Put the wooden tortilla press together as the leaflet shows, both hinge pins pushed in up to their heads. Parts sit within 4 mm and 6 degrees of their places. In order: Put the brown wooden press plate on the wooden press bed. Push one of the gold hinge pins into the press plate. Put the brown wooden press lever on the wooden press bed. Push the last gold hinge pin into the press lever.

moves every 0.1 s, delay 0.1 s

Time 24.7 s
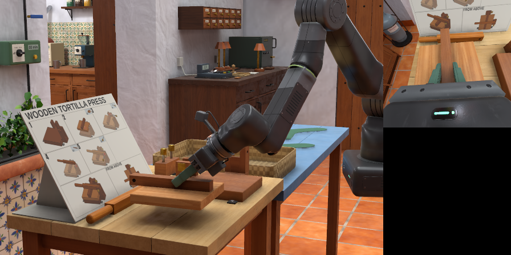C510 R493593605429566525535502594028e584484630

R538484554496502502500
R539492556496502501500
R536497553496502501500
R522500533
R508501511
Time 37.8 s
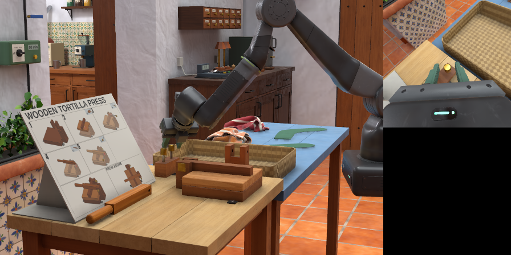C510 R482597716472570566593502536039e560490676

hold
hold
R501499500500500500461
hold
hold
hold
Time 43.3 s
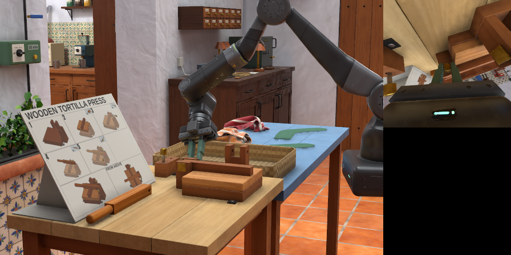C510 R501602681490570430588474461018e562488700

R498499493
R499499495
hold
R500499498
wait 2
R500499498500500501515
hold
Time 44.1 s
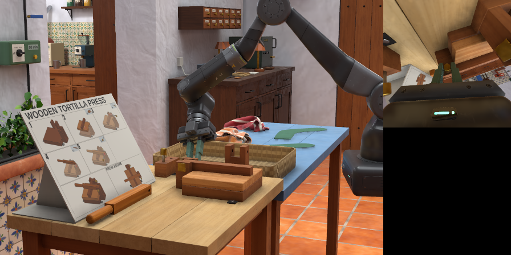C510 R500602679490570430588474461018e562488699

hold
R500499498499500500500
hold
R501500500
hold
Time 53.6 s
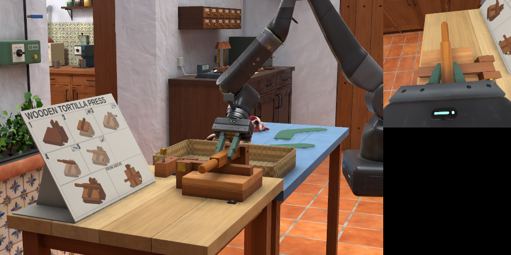C510 R521594657470565431408500540028e578470689

hold
hold
R501500500500500500514
hold
hold
hold
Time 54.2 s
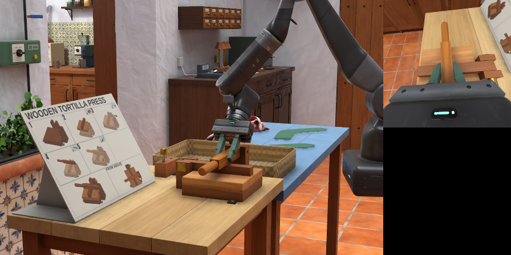C510 R521595657470566431408500540042e578471689

hold
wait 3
R501494500
R500487500
R499480502
R495477506500501500500
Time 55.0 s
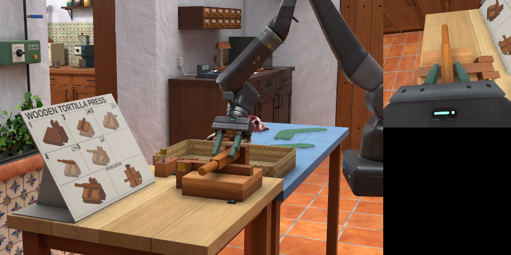C510 R521590657470566431408500540042e581468689

R486480517501504500500
R476485528502508499500
R466489538502512499500
R461493545502515499500
R459497547503517499500
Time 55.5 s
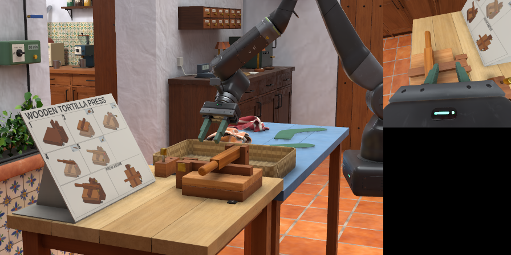C510 R506583674460568439416500555042e583467693

R458500548503518500500
R458502547502518501500
R459504544501517501500
R464508536501514501500
R471511527501510501500
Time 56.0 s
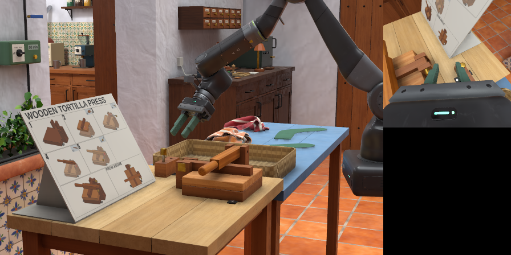C510 R484585697444570455436498577042e576474700

R480511516501506501500
R489509506
R496506501
R499504499
hold
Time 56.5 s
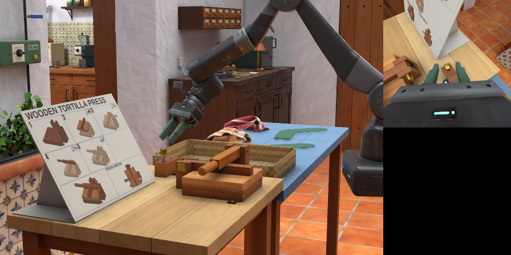C510 R478589702441569459440497580042e571478702

R500500499500501500500
hold
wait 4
R501500499
hold
R501499499
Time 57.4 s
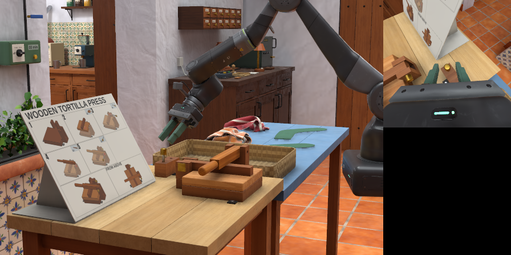C510 R478590702441569459441497581042e571478702

hold
hold
R500505498
R498511497
R496516496500499500500
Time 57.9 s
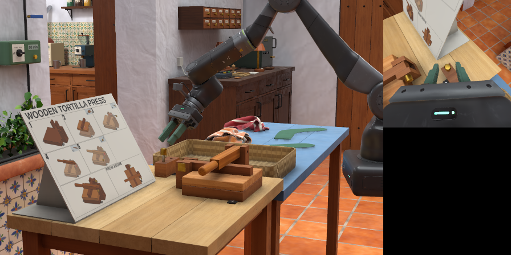C510 R477592701441570459441497581042e570480702

R496516496
R497512497
R499505499
hold
R501500500
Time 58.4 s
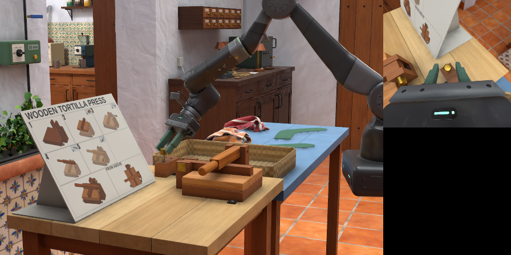C510 R476597700441569459440497580042e566483702

R500500500500500500460
R500499499500500500460
R501499499500500501460
R502499500500500501461
R501499500500500500500
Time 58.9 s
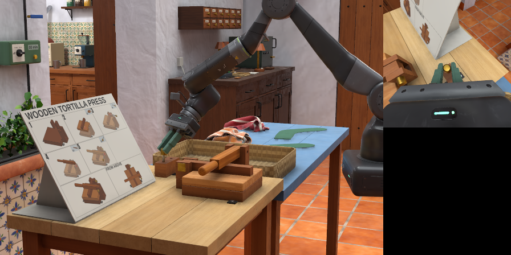C510 R476597700441569459440497580019e566484703

hold
hold
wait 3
R502492500
R502484500
R502474499
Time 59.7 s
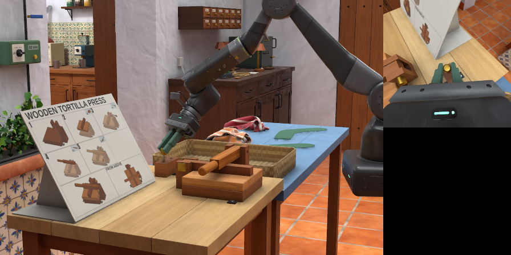C510 R476595700441569459440497580019e568482702

R503468498
R510464496502499499500
R519464493504496498500
R534472488512489495500
R546483484521482491500
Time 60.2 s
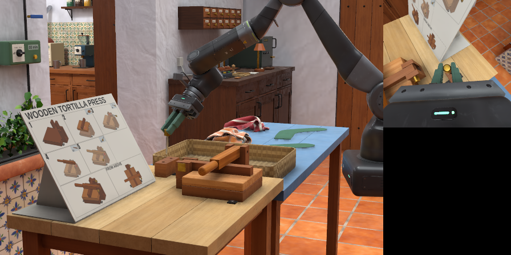C510 R482579698444573460437495577019e580469696

R550493483528478490500
R549499486532475491500
R545502489533473492500
R542503491534473492500
R538503492534473493500
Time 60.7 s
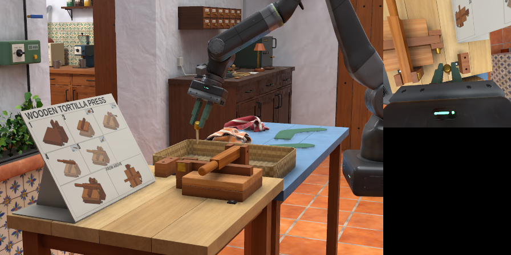C510 R507576690470595488409476534019e594460681

R535503492533472493500
R534503493533472492500
R534503493532472492500
R533501493531471491500
R533500492531470490500
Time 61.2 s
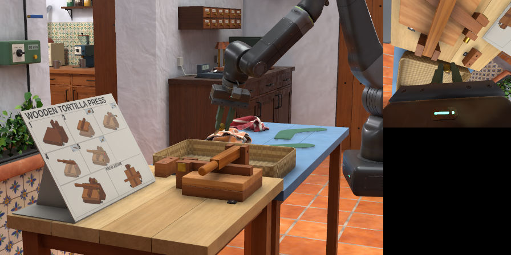C510 R525578686478592533405488471019e601457669

R535501491530470490500
R536501489529470490500
R538503488527468490500
R540506486524467490500
R542512484519470491500
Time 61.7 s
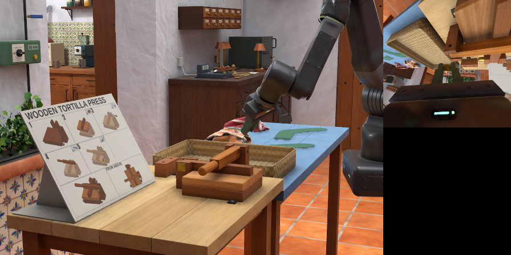C510 R544579680464570562438532428019e604458658

R542518483514476493500
R533526487508486496500
R521530493503495498500
R508527498
R500520502499500499500
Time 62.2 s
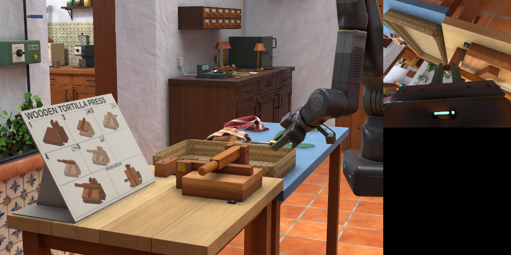C510 R561591673451561562465551421019e598467642

R497512503
R498505502
hold
hold
hold
